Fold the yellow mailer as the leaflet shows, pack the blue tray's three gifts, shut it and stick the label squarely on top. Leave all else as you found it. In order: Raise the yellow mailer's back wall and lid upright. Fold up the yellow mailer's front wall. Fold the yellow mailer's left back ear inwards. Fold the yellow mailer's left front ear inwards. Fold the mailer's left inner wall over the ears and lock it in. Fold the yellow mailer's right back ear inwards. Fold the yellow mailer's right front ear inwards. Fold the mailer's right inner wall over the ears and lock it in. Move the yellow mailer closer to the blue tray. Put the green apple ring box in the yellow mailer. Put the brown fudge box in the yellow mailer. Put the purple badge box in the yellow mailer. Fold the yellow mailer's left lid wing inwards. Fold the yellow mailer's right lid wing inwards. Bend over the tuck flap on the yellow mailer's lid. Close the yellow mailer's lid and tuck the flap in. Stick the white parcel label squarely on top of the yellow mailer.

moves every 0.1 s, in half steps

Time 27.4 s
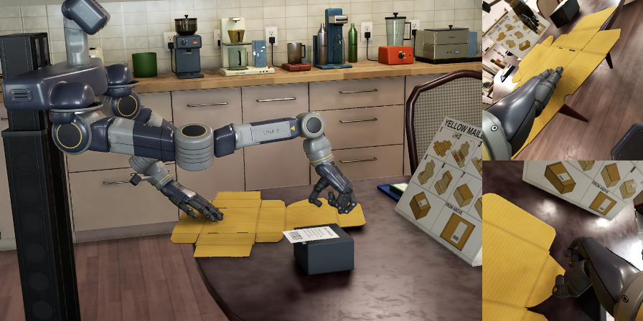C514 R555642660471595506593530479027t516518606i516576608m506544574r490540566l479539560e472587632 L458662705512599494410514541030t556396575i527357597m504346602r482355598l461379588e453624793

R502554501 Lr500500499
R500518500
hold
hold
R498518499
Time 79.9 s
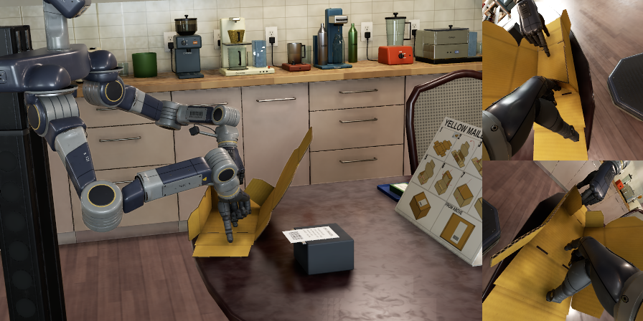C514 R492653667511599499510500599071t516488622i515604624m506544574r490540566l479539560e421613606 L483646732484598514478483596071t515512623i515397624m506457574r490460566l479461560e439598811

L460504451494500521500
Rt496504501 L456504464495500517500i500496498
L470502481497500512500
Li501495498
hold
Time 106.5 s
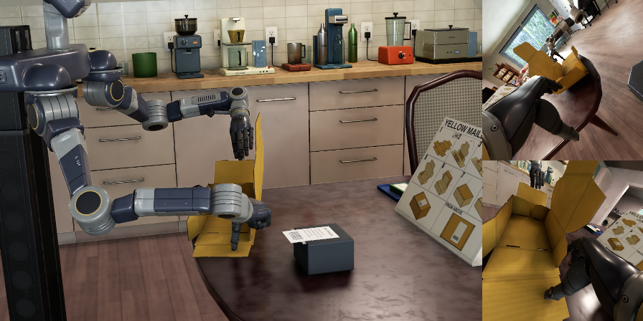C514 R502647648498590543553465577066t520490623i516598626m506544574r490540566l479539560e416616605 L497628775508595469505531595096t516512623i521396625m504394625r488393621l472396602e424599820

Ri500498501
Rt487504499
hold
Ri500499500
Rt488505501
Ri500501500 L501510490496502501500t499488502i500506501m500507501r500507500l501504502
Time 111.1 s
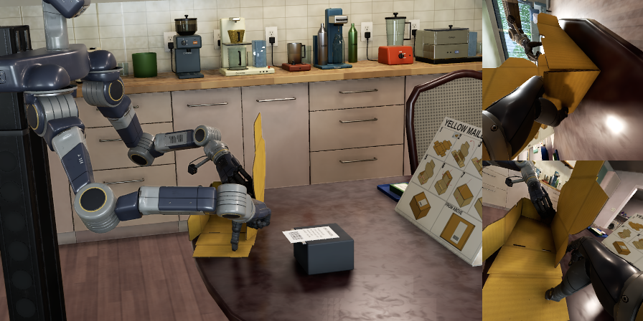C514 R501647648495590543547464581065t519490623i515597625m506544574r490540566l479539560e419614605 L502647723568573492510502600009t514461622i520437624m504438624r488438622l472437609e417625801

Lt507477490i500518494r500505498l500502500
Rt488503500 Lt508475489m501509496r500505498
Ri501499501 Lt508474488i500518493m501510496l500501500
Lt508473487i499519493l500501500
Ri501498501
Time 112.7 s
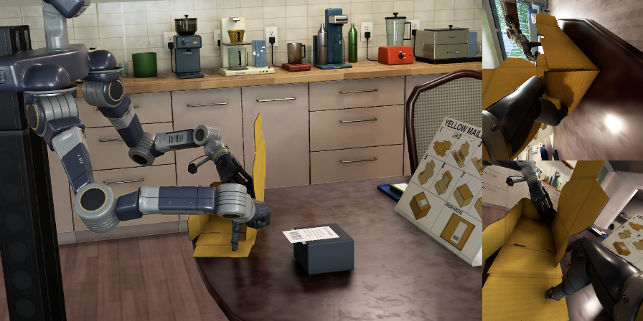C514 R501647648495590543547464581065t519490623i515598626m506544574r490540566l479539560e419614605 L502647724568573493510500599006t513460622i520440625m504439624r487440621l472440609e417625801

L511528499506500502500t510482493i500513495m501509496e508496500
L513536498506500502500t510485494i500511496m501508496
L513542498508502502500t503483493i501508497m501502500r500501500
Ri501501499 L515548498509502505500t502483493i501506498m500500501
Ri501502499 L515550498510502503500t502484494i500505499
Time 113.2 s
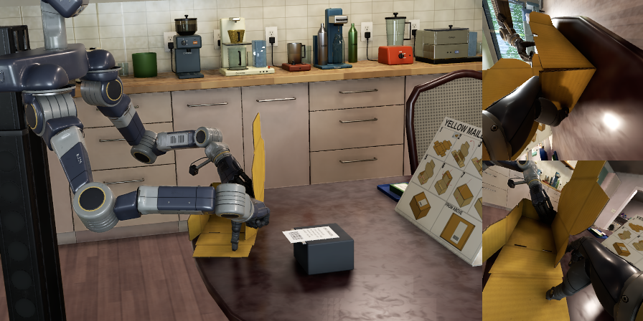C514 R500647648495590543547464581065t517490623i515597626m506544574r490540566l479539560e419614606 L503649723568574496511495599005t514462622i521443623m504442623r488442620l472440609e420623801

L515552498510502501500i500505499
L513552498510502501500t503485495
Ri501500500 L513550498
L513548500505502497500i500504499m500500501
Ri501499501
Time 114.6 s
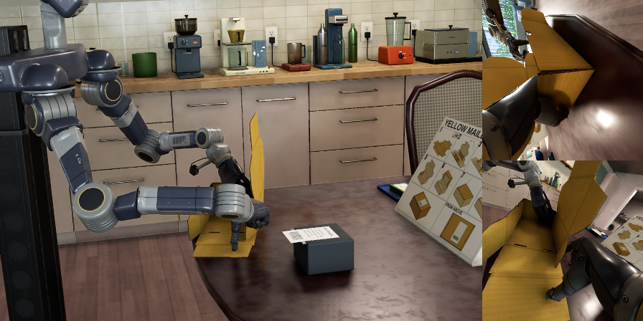C514 R500647648495590543547464581064t517491623i516596626m506544574r490540566l479539560e419614606 L503651723566575501510489599006t512464623i521444623m504442624r488442620l472440609e423623800

Lt504484495
Rt492503500
Ri501498500
Ri501499500 L512542501t505484494
hold
hold
Rt491502500
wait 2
Rt491502499
hold
Ri500499500
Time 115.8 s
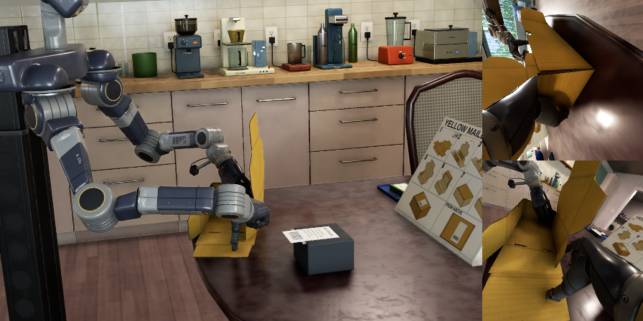C514 R500647648495590543547464581064t517490623i516596626m506544574r490540566l479539560e419614606 L503651723566575501510489599007t513465623i521444623m504442624r488442620l472440609e423623800

Rt491504500
hold
hold
hold
Ri501498501
hold
hold
hold
hold
hold
Ri500499500
hold
Ri501500500
Rt492503500i501500500
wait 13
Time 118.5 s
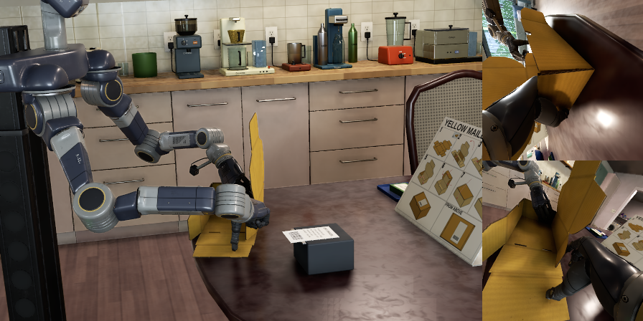C514 R500647648495590543547464581063t517491623i515596626m506544574r490540566l479539560e419614606 L503651723566575501510489599007t513465623i521444623m504442624r488442620l472440609e423623800

R509510498 L512530501506504493500
R513492485t491503500 L512520501512504493500
R511486449 L512518501
R504488420504500499500t501497500i500504499 L510518503504502495500
R501492434491504508500t505495500i499509498 L505518504
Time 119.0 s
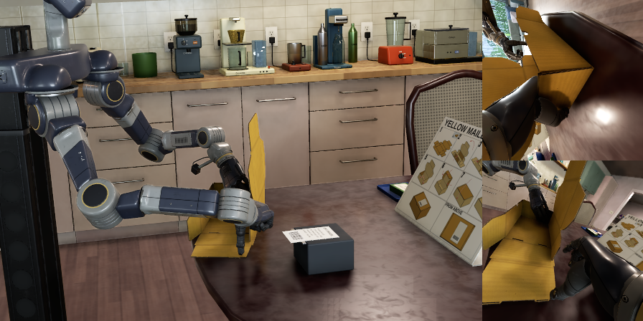C514 R502645636495589545547463580064t511492623i516598626m506544574r490540566l479539560e421611604 L505651722567574504512483598006t514463622i521442624m504442624r488442620l472440609e425622801

R501494467480506517500t505495500i499509498
R501494488475508522500t503497500e514466481
R503492497472508523500
R503492497472508525500
R503492497472508525500
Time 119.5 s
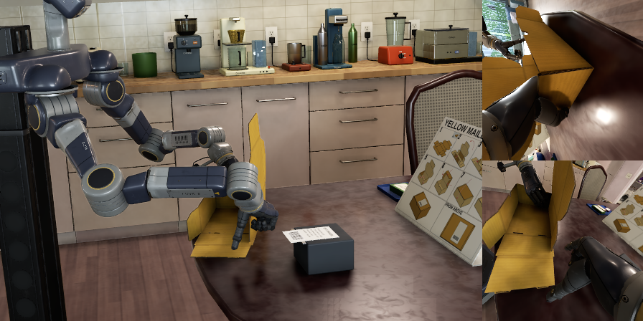C514 R502643632477594523558494582072t515488623i515605624m506544574r490540566l479539560e425602600 L505651722567574504512484598006t514463622i521442624m504442624r488442620l472440609e426622800

R503494497472510525500
R504494499474508524500
R502498499483506516500
R500500500491502508500
hold
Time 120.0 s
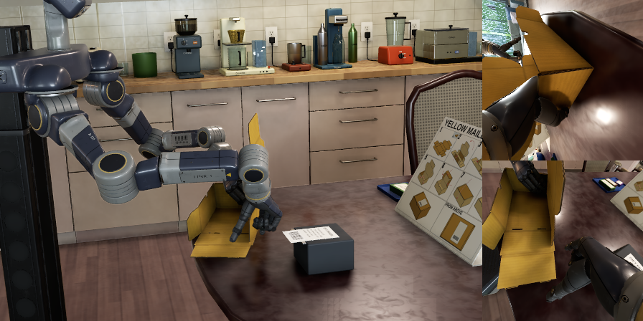C514 R502642631463593509561516578072t515488623i515605624m506544574r490540566l479539560e431595601 L505651722567574504512484598006t514463622i521442624m504442624r488442620l472440609e426622800

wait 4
R501502502
hold
hold
R499500502
hold
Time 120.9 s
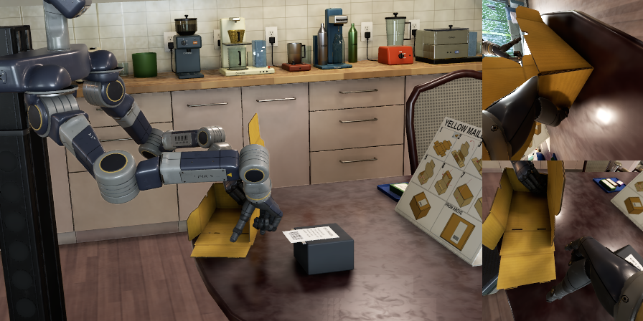C514 R502642631464593510561516578072t515488623i515605624m506544574r490540566l479539560e431595601 L505651722567574504512484598006t514463622i521442624m504442624r488442620l472440609e426622800

R498502506
R499518525500504500500
R497532545500506500500
R485526552e485520500
R468512547498502499500
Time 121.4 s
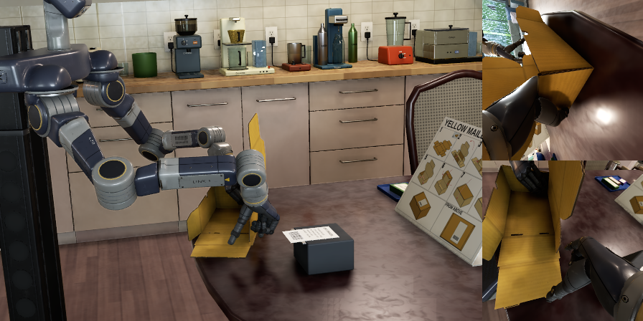C514 R500647640464593510563516576072t515488623i515605624m506544574r490540566l479539560e430599602 L505651722567574504512484598006t514463622i521442624m504442624r488442620l472440609e426622800

R449504533493500494500
R439500524489500488500
R442498529485500481500
R448500541481500474500
R458502550480500469500
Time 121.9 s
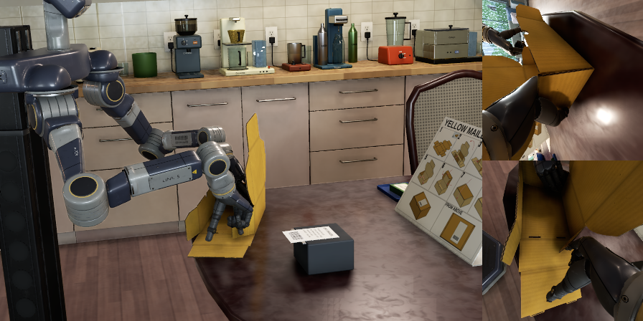C514 R486647649481598497567515573072t515488623i514606623m506544574r490540566l479539560e414606596 L505651722567574503513484598006t514462622i521442624m504441624r488442620l472440609e426622800

R469502558484500470500e468518497
R483502566487500473500i501500500e490514505 L502518507503498497500
R498502572490498476500i502500500e512514516
R515504569486498477500i502501500e533508522
R529504558480500475500i501504499
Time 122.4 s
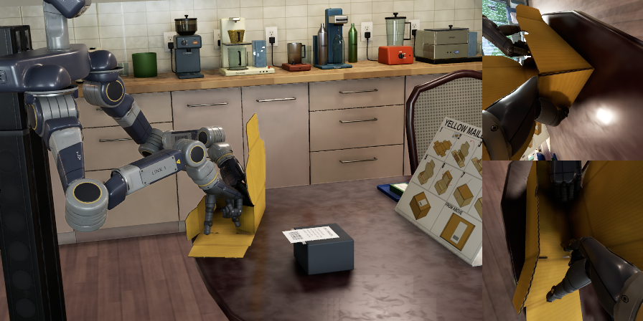C514 R487648665505598483569509571070t515488623i516602625m506544574r490540566l479539560e414610599 L505651722567574504512484598006t514462622i521442624m504441624r488442620l472440609e426622800

R535502545480500477500i501505498
R534502533483498480500i500505498
R522500517489500486500 Lt503485495i499507498m500502499l500501500
R507500504495500494500i500506498
R500500500i499506498
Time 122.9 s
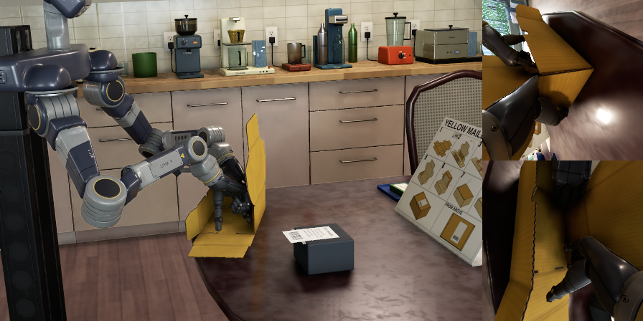C514 R493648671517595472570508571072t515488623i516605624m506544574r490540566l479539560e422610604 L505651722567574504512484598006t513462623i520441624m504441624r488442620l472440609e426622800

R497498497501498502500i499506498
R479488479506494514500
R458478459511488526500
R454478437514484531500i499500500
R460482424514484531500
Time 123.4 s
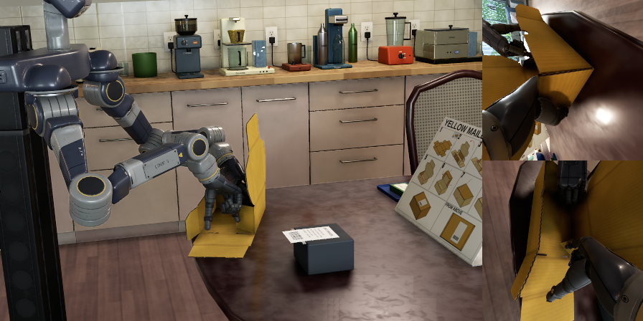C514 R484645661501598481561514578074t515488623i515609622m506544574r490540566l479539560e416606598 L505651722567574504512484598006t513462623i520441624m504441624r488442620l472441609e426622800

R458484415509484526500i500497501e452478463
R450486413507484519500i500497501e442482464
R437484415503486511500e426490468
R426484424501488504500e414498475
R415486450499490498500e404504485
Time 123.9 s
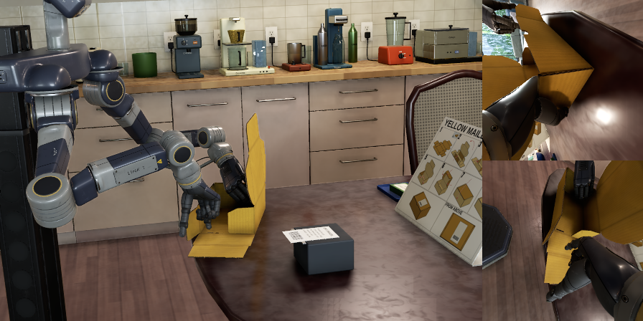C514 R467640639493599485549517586072t515488623i515606623m506544574r490540566l479539560e398603589 L505651722567574504512484598006t513462623i520441624m504441624r488442620l472441609e426621800

R406492479495494494500e400510494
R408498507494496492500
R422502531494498492500
R465502555495500494500
R511500564
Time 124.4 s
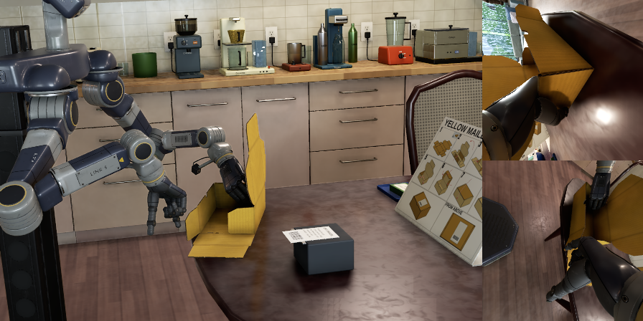C514 R450640646500598481548517586072t515488623i515606623m506544574r490540566l479539560e379607591 L505651722567574504512484598006t513462623i520441624m504441624r488442620l472441609e426622800

R542502535 L503518505
R558502500
R568502489
R574502497502500501500e566486501
R574504517503500505500e579484506
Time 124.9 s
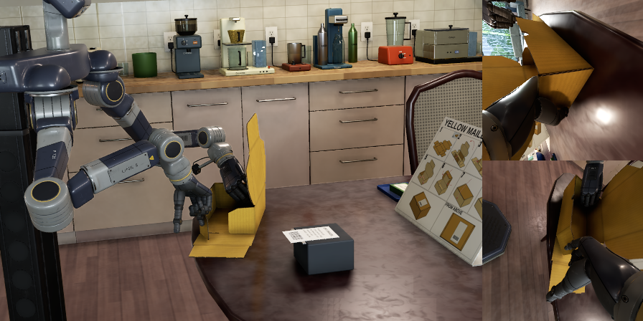C514 R467641647498598481547517586072t515488623i516605624m506544574r490540566l479539560e396606590 L505651722567574504512484598006t513462623i520441624m504441624r488442620l472441609e426622800

R570502539505500510500e589486516
R554502557510502517500e588490526
R534502568511502520500e577494531
R508502571511500520500e558500529
R489502568511500520500e540506526
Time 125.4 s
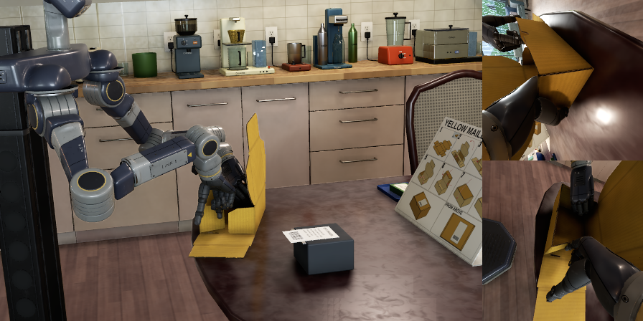C514 R476641664481598490545518588071t515488623i515605624m506544574r490540566l479539560e418604597 L505651722567574504512484598006t513462623i520441624m504441624r488442620l472441609e426622800

R471504558511500520500e519512520
R464504544510500517500
R474502526505500510500i501501499
Ri501500500
Ri501499500
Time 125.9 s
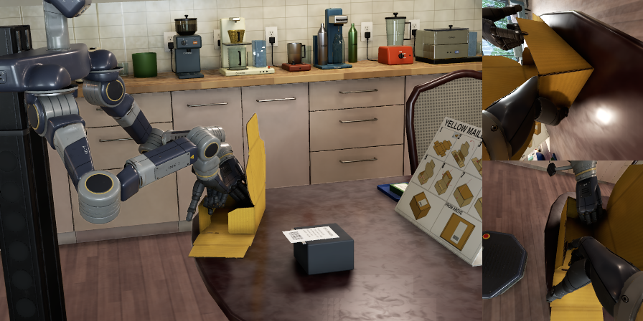C514 R471642672471596495543517589071t515488623i515604624m506544574r490540566l479539560e421606600 L505651722567574504512484598006t513462623i520441624m504441624r488442620l472441609e426621800

Ri501498501
Ri501497501
Ri501496501
Ri501495502
R503500497501500498500i501495502
R519502476496500491500i500495502
R536504454490500483500i500496501
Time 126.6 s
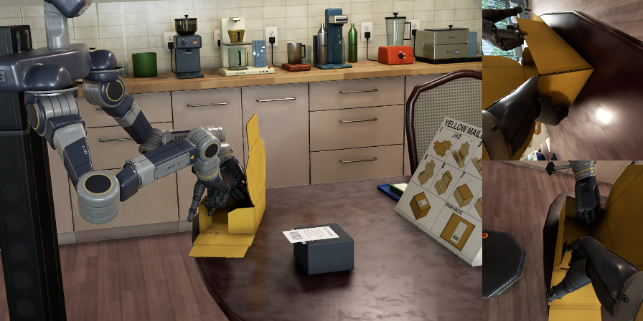C514 R472642670474596495544517588068t515488623i516599626m506544574r490540566l479539560e420606599 L505651722567574504512484598006t513462623i520441624m504441624r488442620l472441609e426621800

R531504438488500478500
R514502429488498478500i500504499e460492472
R500492429489496480500i500509498e456490471
R499480437492492485500t500504501i499498499e464486473
R519464456498486493500t500511501i499489500
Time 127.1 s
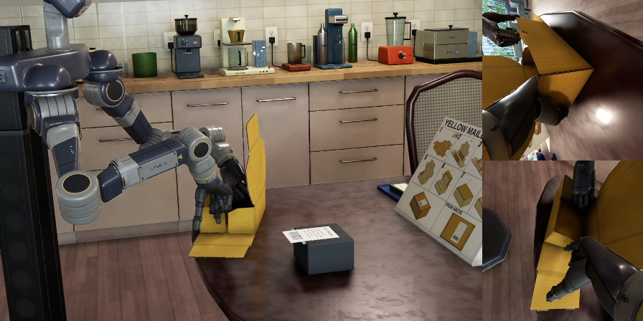C514 R477641652493599484544517588068t515489623i515600626m506544574r490540566l479539560e411603593 L505651722567574504512484598006t513462623i520441624m504441624r488442620l472441609e426622800

R547452476500482500500t500514501
R563460498502486501500t500512497i500495497
R569474507504494499500t500510492i500492487
R570482510504496499500t501512484i501488482
R561486505502496499500t501510486i502490486
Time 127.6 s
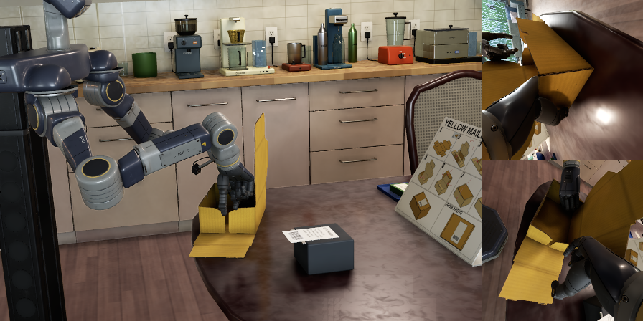C514 R493632649495599486535515593037t516510616i515580614m506544574r490540566l479539560e425596596 L505651722567574504512484598006t513462623i520441624m504441624r488442620l472441609e426622800

R503502482t499504497i500499501e493496494
R446520455502500499500t500511497i501492499m500500498r500500498l500500498e436520469
R437534444507498498500t501518495i502484494m500500497r500500497l500500497e421538471
R458540450511496497500t502522491i504480489m500500497l501500497e435540487
R486546461516494496500t500493499i499508500m500500502r500500502l500500502e454540501
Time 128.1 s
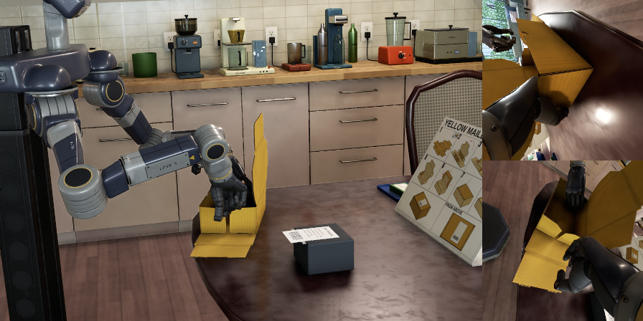C514 R486637639497600492533509594006t517532605i518562604m506544571r490540563l479539557e413601592 L505651722567574505512483598006t513462623i520441624m504442624r488442620l472441609e426622800

R506550466521490494500i498514503m500500502r500500502l500500502e472536511
R511552468523490492500m500500502r500500502e485532514
R511548468523490494500m500500501l500500501
R509534478516494496500
R505518489507496498500
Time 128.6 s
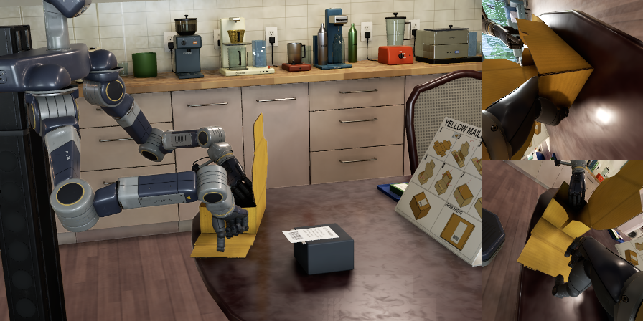C514 R488650632503599511525489596027t516518607i516576607m506543574r491540566l479539560e409609596 L505651722567574504512483598006t513462623i520442624m504442624r488442620l472441609e426621800

R501506498502498499500
hold
hold
hold
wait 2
R500498500
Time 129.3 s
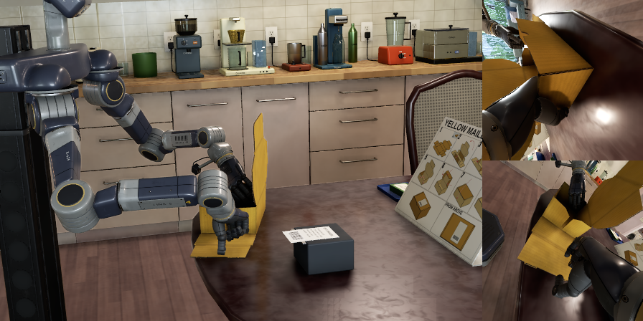C514 R489651631503599512524488596027t516518607i516576607m506543574r491540566l479539560e409609596 L505651722567574504512483598006t513462623i520442624m504442624r488442620l472441609e426621800

hold
hold
hold
R499518502
R498534506
R499530510500502500500
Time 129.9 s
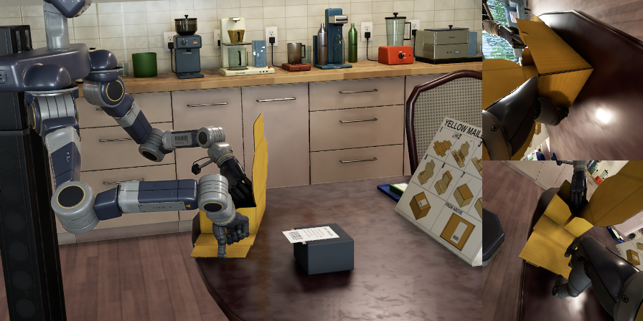C514 R488654631503599512524488596027t516518607i516576607m506543574r491540566l479539560e408611597 L505651722567574504512483598006t513462623i520442624m504442624r488442620l472441609e426621800

R501518511
R501508511
R502504513
R501504517
R502502515
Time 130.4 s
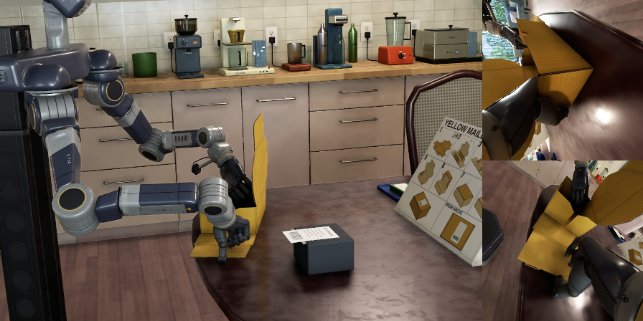C514 R489656634503599511525488596028t516517607i516576607m506543574r491540566l479539560e408612598 L505651722567574504512483598006t513462623i520442624m504442624r488442620l472441609e426621800

R500492515507498498500
R500480515513498498500t500502499
R502468515520500495500e496502499
R501462517520500495500t500504497
R501458525516500496500t500505497
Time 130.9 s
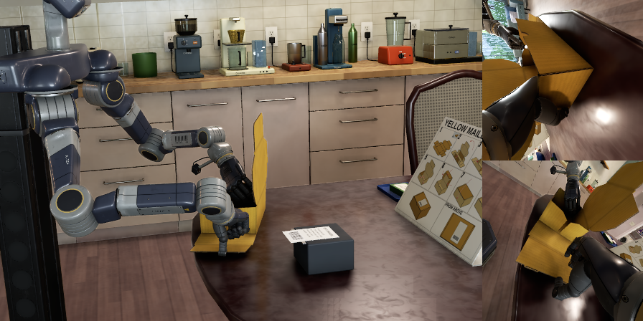C514 R489650635506597522525477594030t516514608i516576607m506543574r491540566l479539560e408612598 L505651722567574504512483598006t513462623i520442624m504442624r488442620l472441609e426622800

R503456534511500499500t501506497
R501464538
R502476536
R502492528t501504498
R501502519502498501500
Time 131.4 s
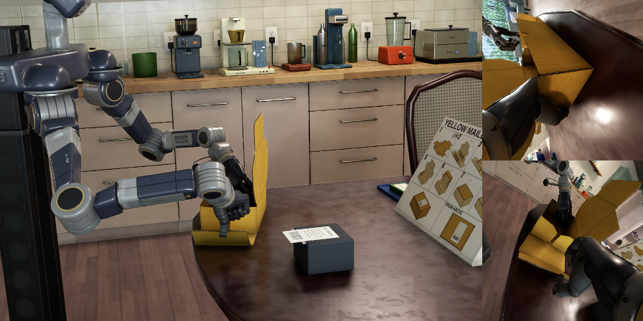C514 R490641640507596526525473593025t516520605i516576607m506543574r491540566l479539560e409611598 L505651723567574504512483598006t513462623i520442624m504442624r488442620l472441609e426621801

Rt501501499
R498514506t501499500
R494536477
R487558450t501498501e484508499
R485560460t501498501
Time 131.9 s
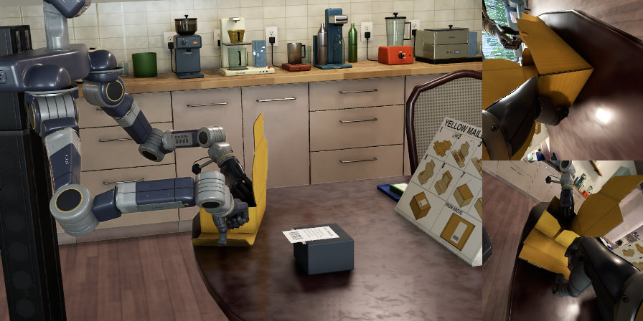C514 R489647635507596526524473593025t517520605i516576607m506543574r491540566l479539560e407612598 L505651723567574504512484598006t513462623i520442624m504442624r488442620l472441609e426621801

R487546480t500498501
R492526493
hold
hold
R500500500
R499500504
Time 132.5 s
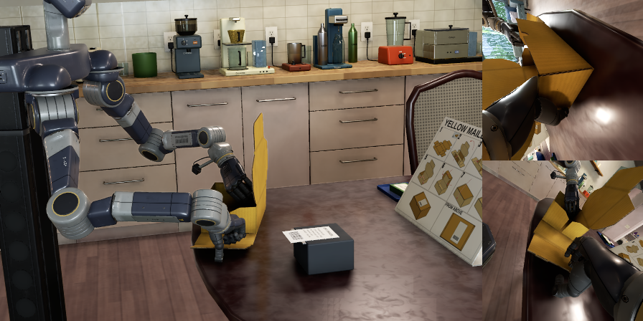C514 R487654632507596527524472593027t516518606i516576607m506543574r491540566l479539560e405614599 L505651723567574504512483598006t513462623i520442624m504442624r488442620l472441609e426621800

R492502519
R486502533
R489492538
R498478537
R503462532498500499500
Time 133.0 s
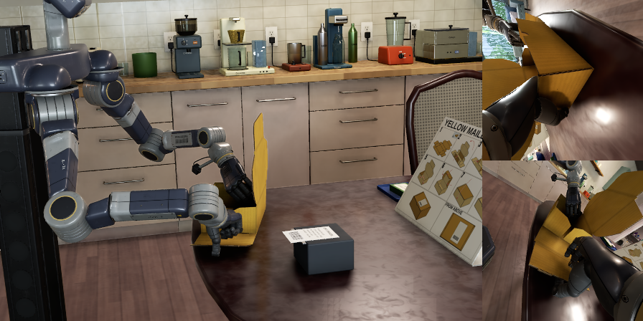C514 R485652640507596527524473593027t516518606i516576607m506543574r491540566l479539560e403617600 L505651723567574504512483598006t513462623i520442624m504442624r488442620l472441609e426621800

R504446528497500497500e508482486
R503432532495500496500
R504428543492500498500t499499500
R507430554492500498500
R509434561493500496500
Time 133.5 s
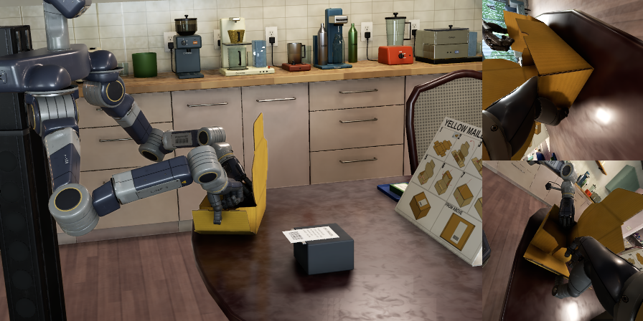C514 R487634650509597521524478595028t516517607i516576607m506543574r491540566l479539560e408611597 L505651723567574504512484598006t513462623i520442624m504442624r488442620l472441609e426622801

R510442567493500496500e538470497
R510450574491500495500e546468501
R510462580491500495500t500501499e550472508
R511476584493502496500e554476516
R512490589493502496500e554480522
